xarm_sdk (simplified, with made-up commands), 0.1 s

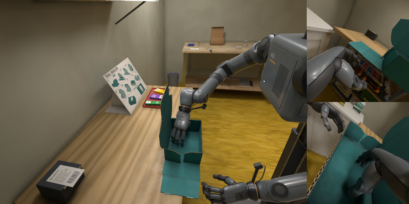R 449 -19 898, 2 1 -100, 23 97 1, 76, tips 17 -1 123, 28 92 125, 6 91 124, -17 93 121. L 317 184 855, 71 -59 -39, -64 -76 -1, 55, tips 17 -11 124, 27 -82 124, 6 -83 125, -16 -83 121. Base. Camera 417 685 1506, 22 -85 -49, -97 -22 -4
right.set_servo_cartesian([448.9, -18.7, 897.8, 179.4, 1.1, 166.8])
right.set_gripper_position(671)
right.move_thumb(16.9, -0.9, 123.1)
right.move_index(27.7, 92.2, 124.7)
right.move_middle(5.6, 90.6, 124.0)
right.move_ring(-16.7, 93.3, 121.0)
left.set_servo_cartesian([316.8, 184.2, 855.4, -179.2, -67.3, -40.8])
left.set_gripper_position(490)
left.move_thumb(16.6, -10.6, 123.8)
left.move_index(26.8, -82.4, 124.4)
left.move_middle(5.6, -82.6, 124.7)
left.move_ring(-15.8, -82.7, 121.3)
base.move(0.0, 0.0, 0.0)

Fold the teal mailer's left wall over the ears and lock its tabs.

right.set_servo_cartesian([448.4, -22.5, 880.8, 180.4, 0.7, 166.6])
right.set_gripper_position(658)
right.move_thumb(16.9, 1.1, 123.5)
right.move_index(27.7, 91.9, 125.3)
right.move_middle(5.6, 92.0, 124.9)
right.move_ring(-16.9, 93.5, 121.0)
left.set_servo_cartesian([338.2, 183.6, 859.1, -179.5, -66.3, -41.6])
left.set_gripper_position(521)
left.move_thumb(16.6, -8.6, 123.8)
left.move_index(26.8, -83.8, 124.4)
left.move_middle(5.6, -84.6, 124.7)
left.move_ring(-15.7, -84.1, 121.3)
